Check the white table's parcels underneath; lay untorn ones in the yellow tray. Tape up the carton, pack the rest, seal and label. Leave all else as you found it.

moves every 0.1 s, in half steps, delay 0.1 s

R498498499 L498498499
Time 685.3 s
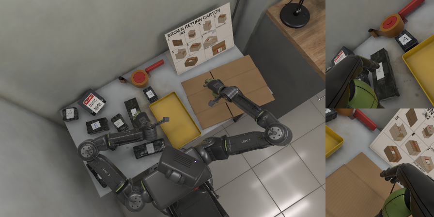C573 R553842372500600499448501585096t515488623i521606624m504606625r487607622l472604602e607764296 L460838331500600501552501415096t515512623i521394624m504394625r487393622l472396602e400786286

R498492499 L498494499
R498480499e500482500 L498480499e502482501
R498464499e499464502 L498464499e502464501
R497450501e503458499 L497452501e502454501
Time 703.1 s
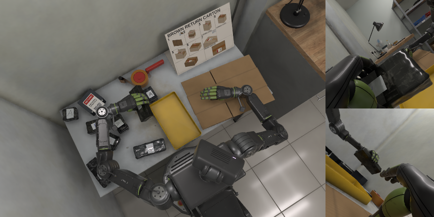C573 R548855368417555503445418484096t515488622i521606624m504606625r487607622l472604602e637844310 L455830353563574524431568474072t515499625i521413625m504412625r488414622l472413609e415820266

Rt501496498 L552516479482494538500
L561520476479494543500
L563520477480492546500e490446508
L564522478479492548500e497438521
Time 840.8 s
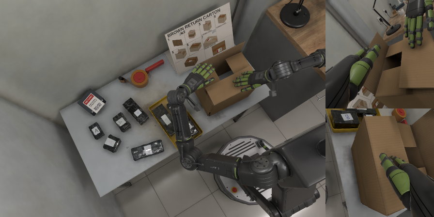C573 R604807363527596491409528530031t555604574i526643597m505657598r483644599l460623585e685769384 L534794368525594525444535425030t556396574i527356597m504346602r482355598l461377585e519795276

Rm500490511r499503494 L543456572439454485500t501501500
Rm500490511r499504493 L540466577434456482500
R508506495m499490511r499503496 L541472573434458482500t500500501
Rm499490510r500502498 L542484543447464487500
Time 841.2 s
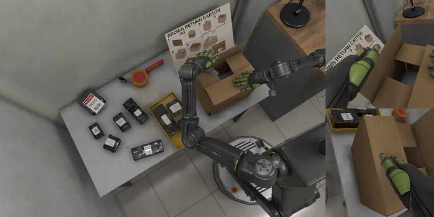C573 R604808364527596491409528530030t555604574i526643597m506655600r482645597l460623585e685769384 L543785383534594490476498403030t556396574i527356597m504346602r482355598l461377585e521781297

L545508483475476495500
Rm498490510r500502498 L544530433501488503500
L538538411520496509500
L535538409530498513500
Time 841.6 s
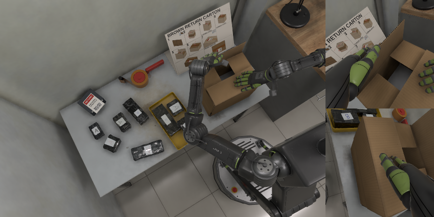C573 R604808363527596491409528530029t555604574i526643597m505653602r482647596l460623585e685769384 L553788378538591483491485402030t556396575i527356597m504346602r482355598l461377585e523780301

L533556408535500516500m500503503
Rm497494506 L535584409538502518500m501504503
Rm495497503 L530598422535502516500m501504504
Rm494498502 L519596444527502514500l499501501
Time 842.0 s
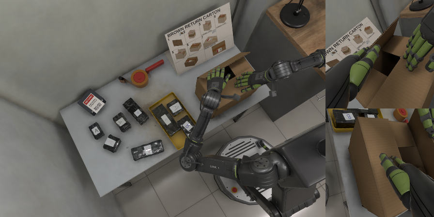C573 R605808363527596491409529529027t555604574i526643597m508649607r482646597l460623585e685769384 L559802360525596511492514401031t556396575i528356596m505345599r483354597l461377585e518794274

L509584466520502509500i499501501m499502502
Rm493498502 L503570479515500506500i499500500
Rm493498501 L501556487509498505500
Rm493499501 L499546490504498505500m499501502r499503503
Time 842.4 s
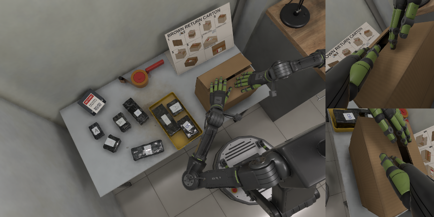C573 R605808363528596491409529529027t555604574i526643597m507650606r482646597l460623585e685769384 L561818354518595527489529405031t556396575i527357597m505345599r483353595l460376584e521801252

Rm493500500 L500532493503500502500m499501502l499502502
Rm493500500 L499518495m499502503r499504504
Lm500504505l500502503
Rm494500500 Lm500505506
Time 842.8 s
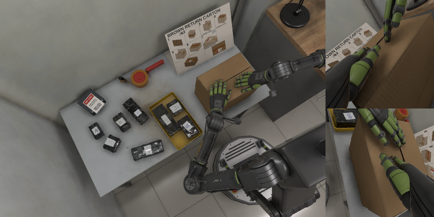C573 R605808363528596491409530529028t555604574i526643597m503651604r482646597l460623585e685769384 L561822353516594531488533406031t556396575i527356597m504345600r482354595l459377584e522802247

Lr500503504
Rm496500500 Lr500504505
hold
R503486499m497500500 L498498499m500504504
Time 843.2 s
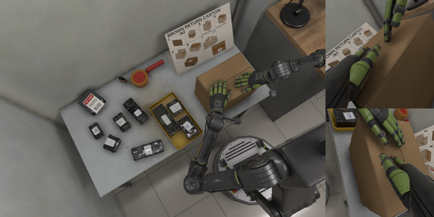C573 R605808363528595491409530529029t555604574i526643597m503652603r482646597l460623585e685769384 L561822354516594531489533406030t556396575i527356597m504347602r482355597l460378586e522802247

R503464499 L498484499l501500500
R502432501501502498500m498500500 L498462499m500503503
R499400502502504501500m501500500 L498446499l500499499
R490392517511508509500m504501499e488432505 L498434499i499501502m501502502r501501501l500499499
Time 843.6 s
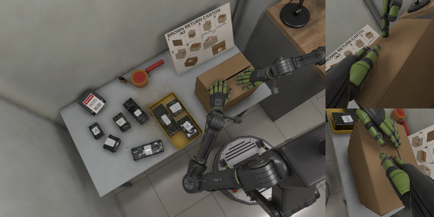C573 R605798364529595491409530530029t555604574i526643597m500652603r482646597l460623585e684765385 L561816354517594531489533406029t556396575i528356596m504348604r482357600l461378586e521801249

R475406539522516518500 L499428502m501501502r501500500
R465422559531524526500 L497430512i500501501m501501501r500498498
R463436571536530533500 L494438526502498501500m501499499r500497497
R464446576539534537500 L487448541504496500500m500498497
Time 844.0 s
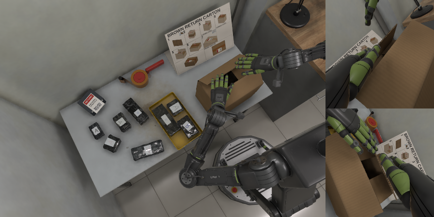C573 R597779374513599506412509547029t555604574i526643597m504653602r482646597l460623585e681753385 L560801355516594530489532406028t556396575i527358599m504350605r482357599l460377586e518797256

R469452577541534536500 L484456551505498499500i500501500
R475460574541536536500 L483462557507498500500i500501500m500498498
R481468572539538537500 L479466559509496501500i500497495
R490474568538538534500 L478474561508496502500
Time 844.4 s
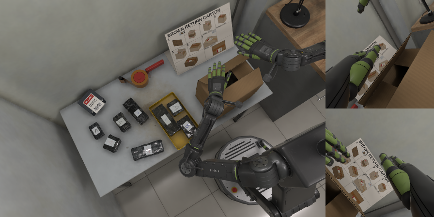C573 R590769393492594534431470566029t555604574i526643597m504653602r482646597l460623585e681750385 L556792367516593534491536407027t556396575i526362603m505347602r482355597l460377586e517795267

R496478565539538532500 L477482563509496505500
R506486561539540532500e484518500 L476492565510494506500
R512494558537542531500e479520499 L474500564510494506500
R518500552537544529500e472520500 L472508560509494508500
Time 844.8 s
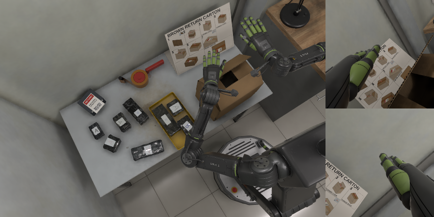C573 R589764408486577562463437569029t555604574i526643597m504653602r482646597l460623585e678754385 L550789382512591540493541409029t556396575i526359601m505346602r482355597l460377586e520795278

R524504546537544524500 L471516557510494511500
R524502538533538519500 L476518549508496510500i500501500
R520500526524528514500 L484512535508496507500i501497496
R513500513515516506500 L492506518
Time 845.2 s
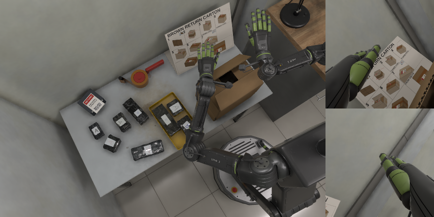C573 R593764419496557582495418557029t555604574i526643597m504653602r482646597l460623585e672758384 L543793394505589545494546411028t556396575i526361602m505346602r482355597l460377586e523797285

R508498502506506501500
hold
hold
Li500501500
